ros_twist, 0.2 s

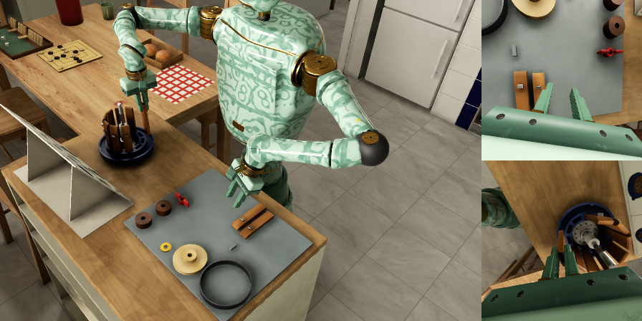R 395 -227 177, -3 3 -100, 99 -14 -3, 11. L 400 240 82, 29 -20 -94, -26 -96 12, 34. Base. Camera 1035 870 1033, -54 -52 -66, -71 70 4

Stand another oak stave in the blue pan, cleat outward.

right_twist: {linear: {x: 0.011, y: -0.103, z: -0.033}, angular: {x: -0.06, y: -0.11, z: 0.25}}
right_gripper: {position: 0.000}
left_twist: {linear: {x: -0.046, y: 0.064, z: -0.051}, angular: {x: 0.28, y: 0.54, z: 0.41}}
left_gripper: {position: 0.034}
cmd_vel: {linear: {x: 0.000, y: 0.000}, angular: {z: 0.00}}
